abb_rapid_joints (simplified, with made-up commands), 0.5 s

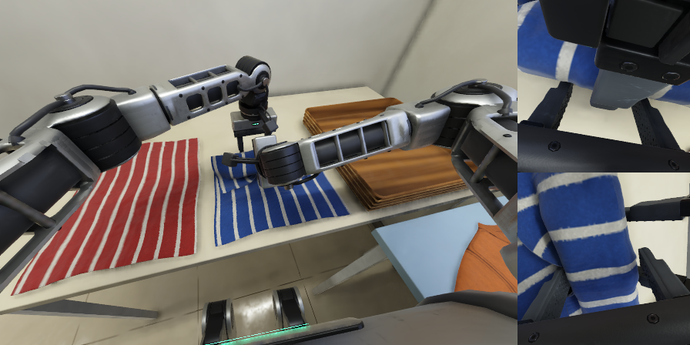R joints 85 32 -103 125 -151 83 8, 459 -65 47, 74 7 -67, 67 6 74, 74. L joints 85 -4 -85 55 -97 92 65, 508 -57 44, 0 0 -100, -9 100 0, 65. Torso joints 319. Base. Head -9 49. Camera 117 -12 389, 65 -10 -75, -15 -99 0
T_ROB_R: MoveAbsJ [85.0,31.7,-103.4,125.1,-151.0,82.8,7.7], v10, fine, tool0;
T_ROB_R: g_MoveTo 74.4;
T_ROB_L: MoveAbsJ [84.8,-4.4,-85.1,55.2,-97.5,91.5,64.7], v10, fine, tool0;
T_ROB_L: g_MoveTo 64.8;
Set_torso [318.9];
Set_base [0.0,0.0,0.0];
Set_head [-8.6,48.6];

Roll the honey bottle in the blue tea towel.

T_ROB_R: MoveAbsJ [86.6,33.0,-101.9,129.4,-148.6,85.7,8.0], v50, fine, tool0;
T_ROB_R: g_MoveTo 74.2;
Set_base [0.2,0.0,0.0];
